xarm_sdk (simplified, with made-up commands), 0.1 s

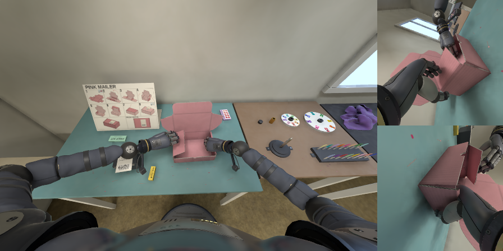R 512 -118 823, 67 2 -74, -9 99 -6, 5, tips 14 34 123, 21 55 123, 4 53 125, -12 55 121, -28 54 109. L 474 110 904, 60 -27 -75, -9 91 -40, 56, tips 15 -11 124, 20 -83 125, 4 -82 125, -12 -83 122, -27 -85 109. Base. Head 2 52. Camera 122 3 1499, 62 2 -79, 3 -100 0
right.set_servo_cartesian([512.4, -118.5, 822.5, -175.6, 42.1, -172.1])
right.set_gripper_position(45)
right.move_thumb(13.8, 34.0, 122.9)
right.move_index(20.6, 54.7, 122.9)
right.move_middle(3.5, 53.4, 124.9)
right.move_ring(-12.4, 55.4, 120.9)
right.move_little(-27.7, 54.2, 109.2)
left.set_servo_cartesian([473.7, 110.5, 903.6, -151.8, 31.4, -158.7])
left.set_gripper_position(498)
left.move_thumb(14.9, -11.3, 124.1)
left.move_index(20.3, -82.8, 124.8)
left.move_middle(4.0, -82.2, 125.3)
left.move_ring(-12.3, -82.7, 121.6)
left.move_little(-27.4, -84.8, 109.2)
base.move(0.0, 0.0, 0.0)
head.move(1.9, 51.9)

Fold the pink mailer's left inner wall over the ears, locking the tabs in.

right.set_servo_cartesian([514.0, -119.3, 813.0, -176.2, 42.9, -171.8])
right.set_gripper_position(0)
right.move_thumb(16.6, 47.4, 118.4)
right.move_index(20.5, 54.4, 122.2)
right.move_middle(4.0, 48.4, 122.9)
right.move_ring(-12.3, 55.9, 120.6)
right.move_little(-27.7, 54.1, 109.2)
left.set_servo_cartesian([477.6, 90.9, 891.4, -153.7, 32.0, -160.0])
left.set_gripper_position(502)
left.move_thumb(15.0, -11.1, 124.9)
left.move_index(21.4, -83.6, 125.9)
left.move_middle(4.3, -81.7, 125.4)
left.move_ring(-12.3, -82.9, 121.7)
left.move_little(-27.2, -85.2, 109.0)
head.move(1.8, 51.9)
